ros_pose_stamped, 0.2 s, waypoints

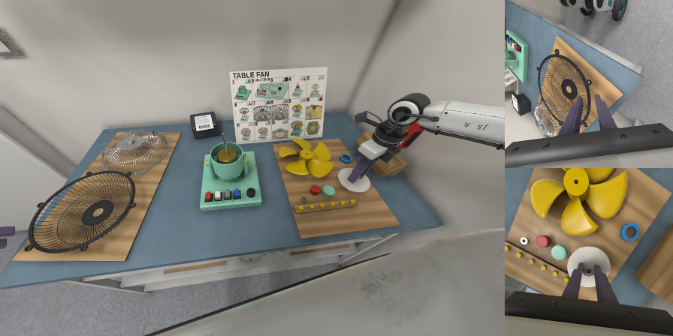R 391 -464 67, 0 0 -100, 24 -97 0, 27. L 446 549 99, 27 -47 -84, -41 73 -54, 29. Base. Head -15 50. Camera 144 -21 535, 62 -17 -76, -27 -96 0
right_pose: {position: {x: 0.3909, y: -0.4644, z: 0.0665}, orientation: {x: 0.993, y: 0.119, z: 0.001, w: 0.000}}
right_gripper: {position: 0.0271}
left_pose: {position: {x: 0.4459, y: 0.5487, z: 0.0989}, orientation: {x: -0.244, y: 0.927, z: -0.274, w: 0.074}}
left_gripper: {position: 0.0295}
base: {forward: 0.0000, left: 0.0000, turn_left: 0.000}
head: {pan: -0.270, tilt: 0.869}

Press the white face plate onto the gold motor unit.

right_pose: {position: {x: 0.4148, y: -0.3613, z: 0.1282}, orientation: {x: 0.993, y: 0.120, z: 0.002, w: 0.001}}
right_gripper: {position: 0.0157}
left_pose: {position: {x: 0.4465, y: 0.5491, z: 0.0986}, orientation: {x: -0.241, y: 0.929, z: -0.273, w: 0.073}}
base: {forward: -0.0006, left: 0.0001, turn_left: 0.000}
head: {pan: -0.268, tilt: 0.868}
